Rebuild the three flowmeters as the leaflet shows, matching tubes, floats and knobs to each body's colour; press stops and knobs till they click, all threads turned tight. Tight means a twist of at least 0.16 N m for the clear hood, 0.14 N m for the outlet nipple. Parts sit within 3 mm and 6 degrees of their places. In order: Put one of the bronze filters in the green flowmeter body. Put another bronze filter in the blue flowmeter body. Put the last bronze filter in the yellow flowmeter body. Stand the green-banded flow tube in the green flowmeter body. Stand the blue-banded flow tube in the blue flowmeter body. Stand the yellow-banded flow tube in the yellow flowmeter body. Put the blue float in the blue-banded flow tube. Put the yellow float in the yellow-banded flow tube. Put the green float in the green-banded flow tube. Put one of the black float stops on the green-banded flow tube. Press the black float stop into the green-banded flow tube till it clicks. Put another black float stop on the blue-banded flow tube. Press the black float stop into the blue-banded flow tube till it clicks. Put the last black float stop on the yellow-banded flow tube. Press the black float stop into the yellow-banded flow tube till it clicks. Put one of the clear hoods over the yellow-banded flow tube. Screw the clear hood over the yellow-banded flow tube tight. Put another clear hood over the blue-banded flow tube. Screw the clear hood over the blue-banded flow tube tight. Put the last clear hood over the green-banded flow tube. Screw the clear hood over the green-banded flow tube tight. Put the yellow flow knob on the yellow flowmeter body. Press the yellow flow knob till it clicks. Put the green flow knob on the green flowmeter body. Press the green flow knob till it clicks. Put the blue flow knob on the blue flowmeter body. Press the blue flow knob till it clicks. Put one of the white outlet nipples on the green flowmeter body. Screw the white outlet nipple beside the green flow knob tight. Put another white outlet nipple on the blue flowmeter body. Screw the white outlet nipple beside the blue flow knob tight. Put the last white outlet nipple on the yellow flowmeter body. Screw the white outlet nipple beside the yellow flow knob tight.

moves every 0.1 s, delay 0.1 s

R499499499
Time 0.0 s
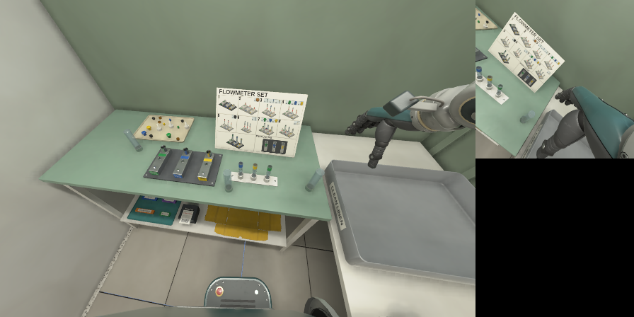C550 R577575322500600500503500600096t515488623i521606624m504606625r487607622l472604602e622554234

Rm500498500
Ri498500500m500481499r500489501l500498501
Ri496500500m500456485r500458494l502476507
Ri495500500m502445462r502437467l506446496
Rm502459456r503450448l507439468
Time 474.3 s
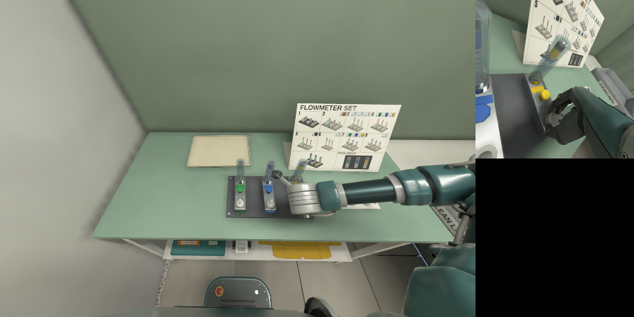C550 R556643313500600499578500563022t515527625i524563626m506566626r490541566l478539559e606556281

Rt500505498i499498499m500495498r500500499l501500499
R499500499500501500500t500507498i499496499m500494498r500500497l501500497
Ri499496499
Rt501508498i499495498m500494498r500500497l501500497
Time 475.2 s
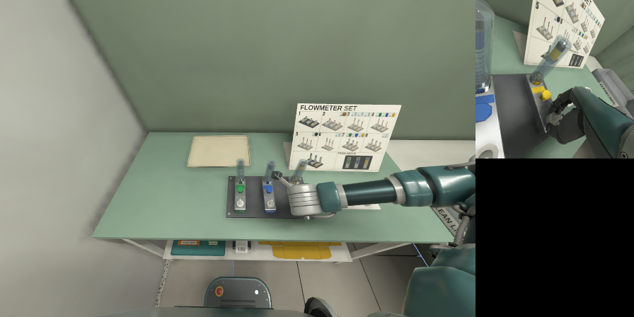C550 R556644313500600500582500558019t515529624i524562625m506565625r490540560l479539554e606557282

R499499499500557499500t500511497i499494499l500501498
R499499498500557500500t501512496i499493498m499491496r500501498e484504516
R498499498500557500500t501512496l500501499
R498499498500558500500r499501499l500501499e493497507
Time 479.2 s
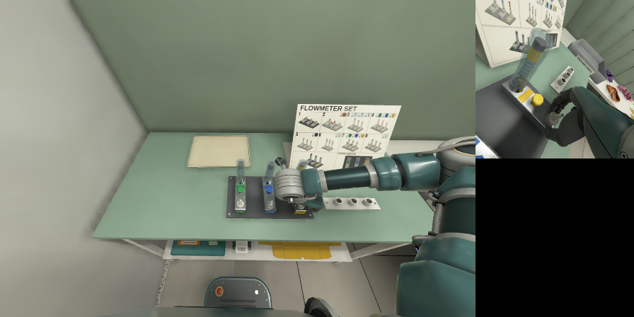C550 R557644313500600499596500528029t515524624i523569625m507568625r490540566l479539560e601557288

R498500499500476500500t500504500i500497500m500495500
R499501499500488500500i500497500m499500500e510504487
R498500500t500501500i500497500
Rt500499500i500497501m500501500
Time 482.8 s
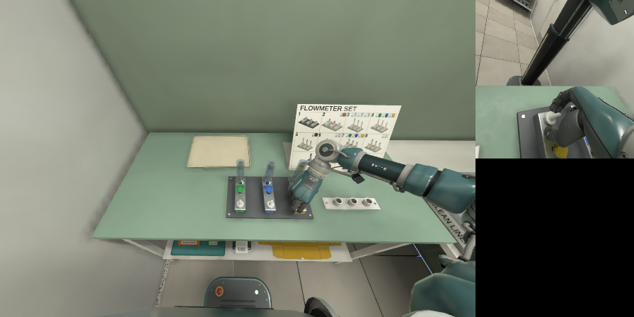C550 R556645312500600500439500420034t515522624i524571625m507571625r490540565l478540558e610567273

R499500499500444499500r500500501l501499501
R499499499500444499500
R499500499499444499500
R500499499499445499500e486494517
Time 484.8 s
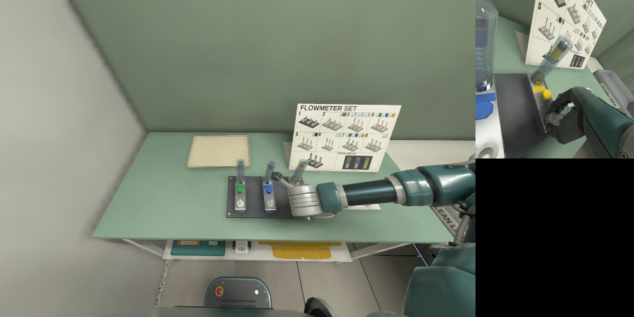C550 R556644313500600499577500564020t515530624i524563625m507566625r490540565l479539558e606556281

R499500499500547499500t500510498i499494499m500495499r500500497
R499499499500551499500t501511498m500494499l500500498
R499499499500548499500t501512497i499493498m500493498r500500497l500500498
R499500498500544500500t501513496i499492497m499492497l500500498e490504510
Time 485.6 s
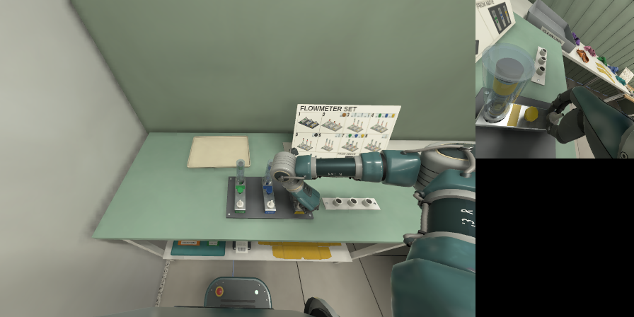C550 R557645313501600500589499454018t516531624i524562625m506566625r490541558l479541553e597563291

R497499498500541500500
R497499498500541500500r499501499l500501499
R497499498501541501500e509502490
R497499498501541501500
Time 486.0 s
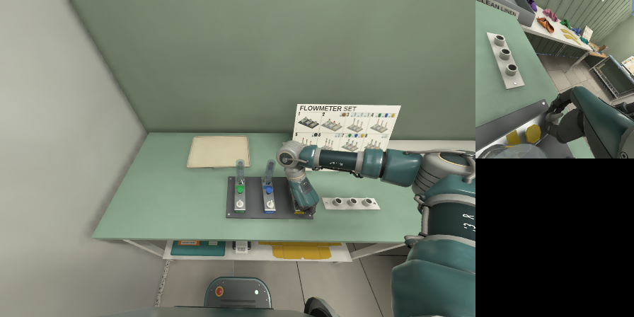C550 R557645312501600499548499413018t517531624i525563625m506566625r490541557l478541551e599566289

R496499498501541500500
R496499499500541500500
R496499499501541501500
R496499499501541501500
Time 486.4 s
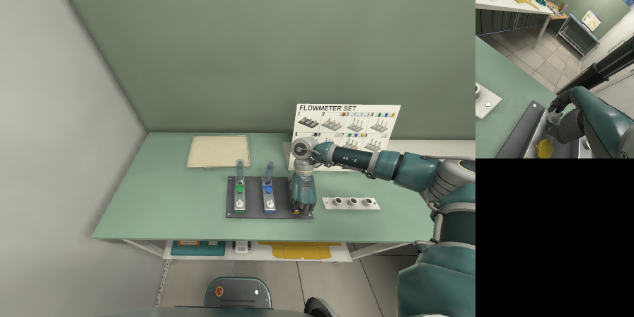C550 R556645312502600499492499400018t515530624i525563625m506565625r490542556l478542551e603566283

R497499499501536501500
R497499500501526501500t504514496m500495498r500501499
R496499500501518500500
R498499499500492500500t508515496i497493498
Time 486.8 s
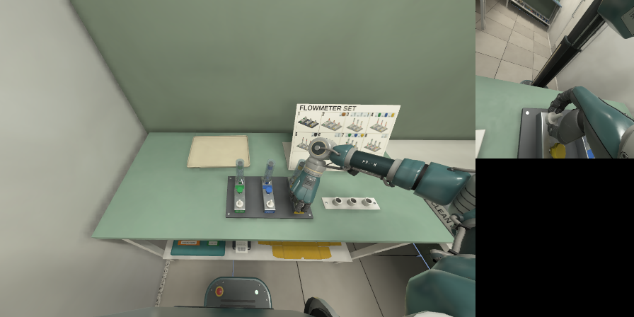C550 R556645312501600499446499416018t510530624i525562625m506564624r490542556l478542551e608567275

hold
hold
Ri498490497m500498500
hold
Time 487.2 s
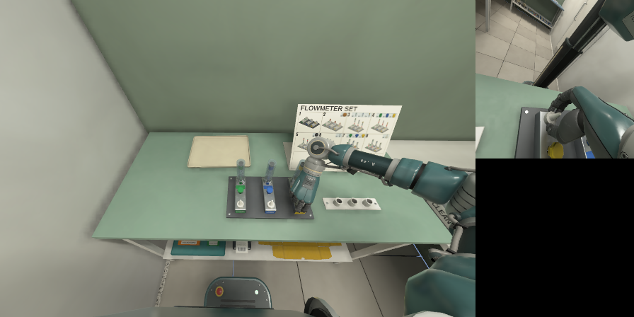C550 R557644312501600498452499412019t514529624i524564625m506562624r490543556l478542551e609567276

R500500499500505499500
R500500499500515499500
R500500499501522500500
R499500498501525500500
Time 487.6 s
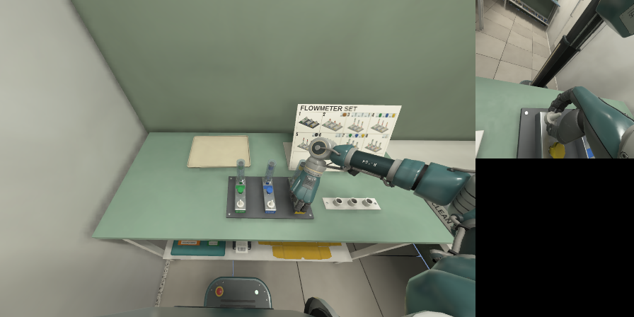C550 R557644312501600498444499417018t513530624i524563625m506563624r490543556l478542551e610567275

R499500499501520500500t509515496
Rt512515496m500496498
R498499499500503500500
hold
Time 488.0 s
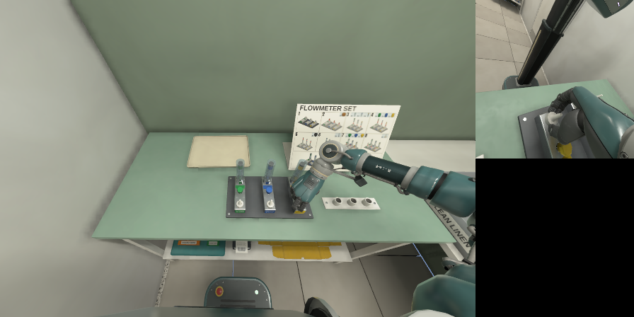C550 R557645312501600498425500434018t511530624i525562625m507564625r490543556l478542551e612567270

hold
Rt505508498i499496499m500498499
Rt499500500i499500500m500500501
Rt500499500i500501500m500501500
Rt500499500i500502500m500502500
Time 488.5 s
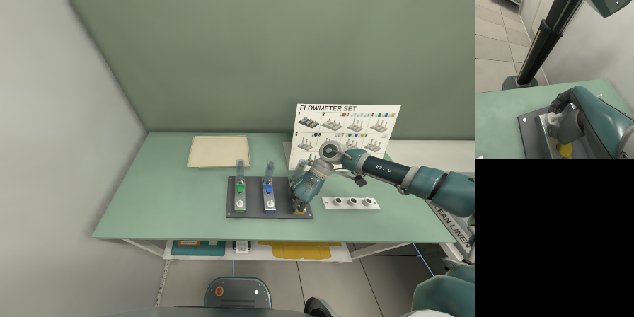C550 R557644312501600498424499435021t511528624i525563625m507564625r490543556l478542551e612567269

Rt501499500i500502500m500503500
Rt501498500i500503500m500503500
Rt502495500i500507500m500505500r500499504l500499503
Rt502495500i499506500
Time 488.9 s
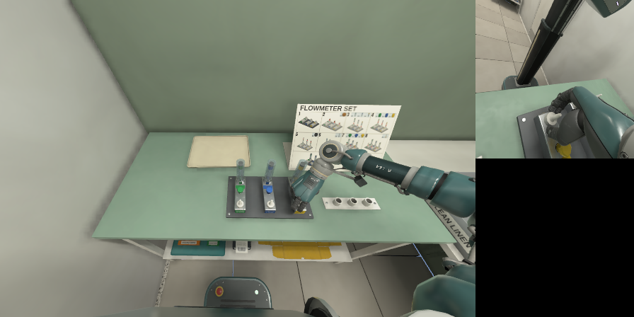C550 R557644312501600498424499435026t512526624i525566625m507567625r490543556l478542551e612567269

Rt502497500r500498507l501498506
Rr500499504l500499503
Rr500500504l500500503
Rr500500502l500500502
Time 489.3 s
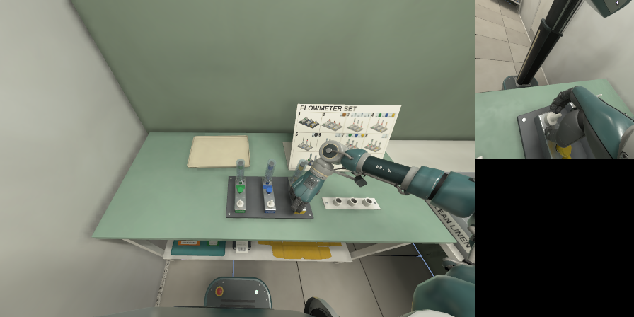C550 R557644312501600498424499435034t514522624i524571625m507571625r490541563l478540556e612567269

Rt501501500r500500502
Rr500500502
R499497499r500500502l501500501
R499493499
R499485499
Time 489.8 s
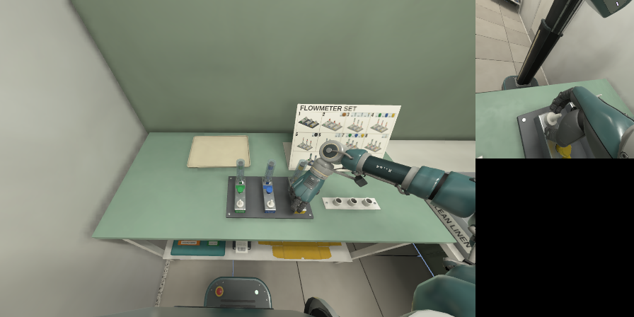C550 R557644312501600498424499435034t515522624i524571625m507571625r490541566l478540558e613567269

R499477499l500499501
R499467499t500494500i500506500m500506500
R499460498t500492500i500508500m500508500
R499456498
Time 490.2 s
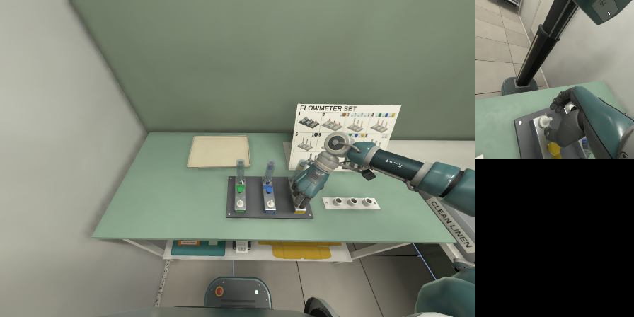C550 R557633312501600498424499435039t515520624i524575626m507574625r490541566l478539559e614564267

R499457498500500499500e504485494
R499461499
R499466499
R499472499
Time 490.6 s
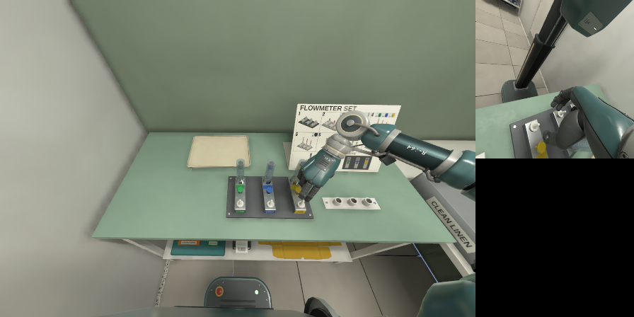C550 R557616312501600499424500435049t515515624i524579625m507579625r490541566l478539559e615558265

R499478499
R499484499
R499489499
R498494499
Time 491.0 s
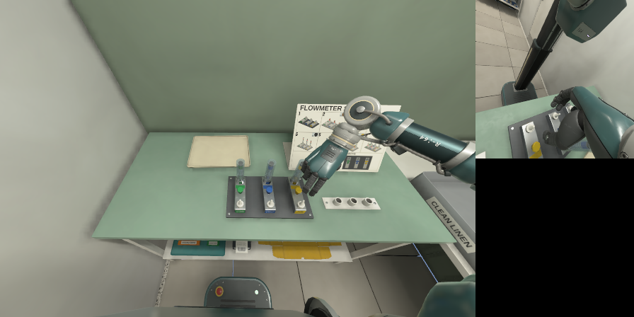C550 R557608312501600499424500435049t515515624i524579625m507579625r490541566l478539559e615556265

hold
R499499499
hold
hold
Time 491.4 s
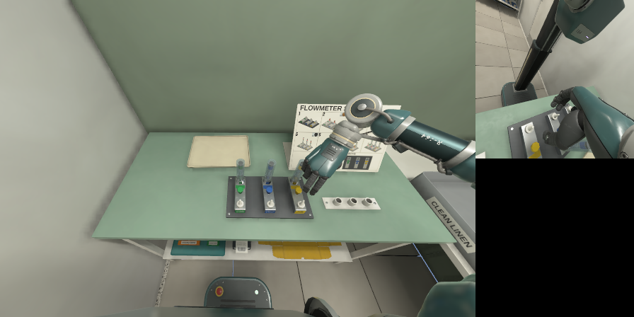C550 R557607312501600498424500435049t515515624i524579625m507579625r490541566l478539559e615556265

hold
hold
hold
hold
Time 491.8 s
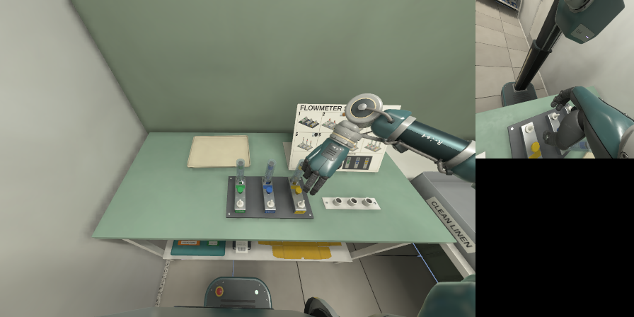C550 R557607312501600498424500435049t515515624i524579625m507579625r490541566l478539559e615556265

done
